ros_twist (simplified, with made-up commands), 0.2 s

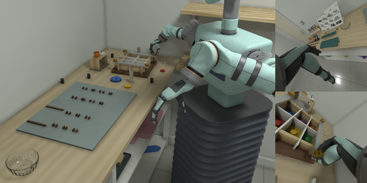R -57 -762 89, 0 3 -100, 44 -90 -3, 18, tips 10 24 104, 19 55 105, 4 54 104. L 483 315 362, 0 0 -100, -100 0 0, 81, tips 13 10 103, 18 -89 104, 3 -90 105. Base. Camera 876 921 828, -38 -79 -48, -91 42 2

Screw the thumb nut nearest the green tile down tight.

right_twist: {linear: {x: 0.001, y: 0.000, z: -0.003}, angular: {x: 0.02, y: 0.07, z: -2.05}}
right_gripper: {position: 0.004}
right_thumb: {thumb_x: -0.002, thumb_y: -0.030, thumb_z: 0.016}
right_index: {index_x: 0.003, index_y: 0.017, index_z: 0.011}
right_middle: {middle_x: 0.000, middle_y: 0.014, middle_z: 0.007}
left_twist: {linear: {x: 0.000, y: 0.000, z: 0.000}, angular: {x: 0.00, y: 0.00, z: 0.00}}
left_gripper: {position: 0.081}
left_thumb: {thumb_x: 0.000, thumb_y: 0.000, thumb_z: 0.000}
left_index: {index_x: 0.000, index_y: 0.000, index_z: 0.000}
left_middle: {middle_x: 0.000, middle_y: 0.000, middle_z: 0.000}
cmd_vel: {linear: {x: 0.000, y: 0.000}, angular: {z: 0.00}}
